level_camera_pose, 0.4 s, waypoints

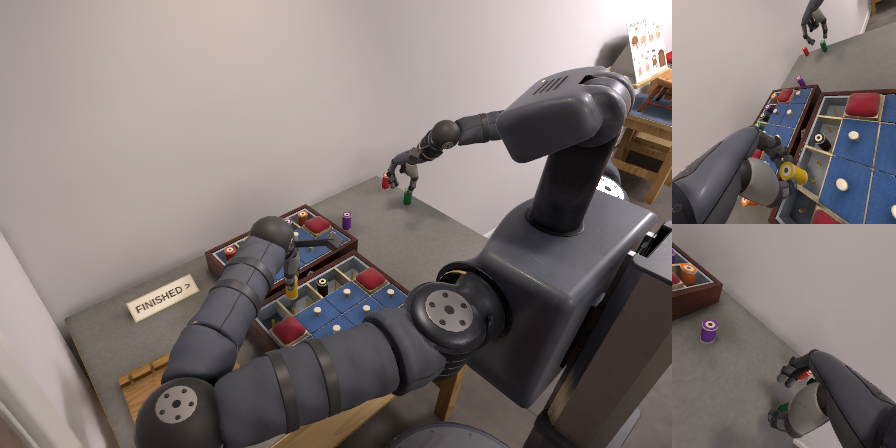R 196 680 1078, 0 100 -1, -70 1 71, 38, tips 15 20 125, 24 73 126, 6 73 125, -10 40 66, -22 39 60. L -91 637 652, 0 100 1, 4 1 -100, 18, tips 15 -30 125, 24 -63 126, 6 -63 125, -10 -43 56, -22 -42 51. Base. Camera 776, 0 60 80, 100 0 0
R549670520500600499430501571038t500500500i500500500m500500500r500500500l500500500 L477659413500600501504501400018t500500500i500500500m500500500r500500500l500500500 B500500500

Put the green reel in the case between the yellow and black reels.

R557673532500600500433500574038t500499500 L477660413501600501504501400003t502492498i499507498m500501500l501501501
